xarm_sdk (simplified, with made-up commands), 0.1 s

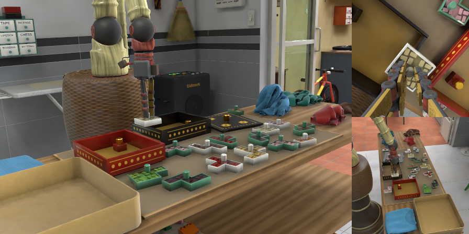R 365 -228 124, 0 -1 -100, 27 -96 1, 13. Base. Camera 1042 -1245 398, -47 85 -24, 88 47 -4
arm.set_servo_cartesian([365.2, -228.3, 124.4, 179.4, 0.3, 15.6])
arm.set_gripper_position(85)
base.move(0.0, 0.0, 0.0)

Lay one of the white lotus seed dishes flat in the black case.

arm.set_servo_cartesian([330.0, -176.6, 125.2, 180.5, 0.3, 17.1])
arm.set_gripper_position(0)
